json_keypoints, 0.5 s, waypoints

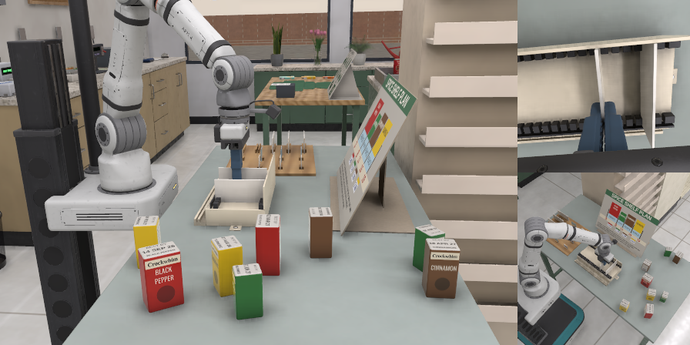R 408 -284 88, 0 0 -100, -7 -100 -1, 2. Base. Camera 509 -1327 418, -5 95 -30, 100 4 -2
{"arm": {"points": [407.7, -284.4, 207.6, 408.8, -272.7, 87.6, 407.3, -294.8, 87.5]}, "base": [0.0, 0.0, 0.000]}

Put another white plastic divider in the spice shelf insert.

{"arm": {"points": [408.3, -283.2, 195.0, 409.5, -273.4, 75.0, 408.1, -293.4, 75.0]}}
